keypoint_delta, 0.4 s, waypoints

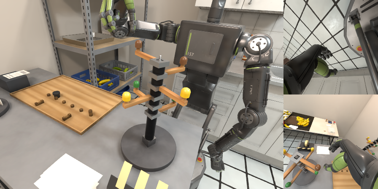R -53 56 475, 21 93 -29, -75 -4 -66, 54, tips 15 12 124, 23 81 125, 7 81 125, -10 40 66, -21 39 60. L 572 866 621, 57 50 65, -2 -79 61, 50, tips 15 -14 125, 21 -79 126, 4 -80 125, -12 -80 122, -28 -82 109. Base. Camera 1327, 4 51 86, 100 -7 0

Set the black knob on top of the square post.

R426537542484503499490506519t500508499i500496500m500495499r500500499l500500500 L500500500500504497500496503t500501500i500500500m500501500r500500500l500500500 B500500500
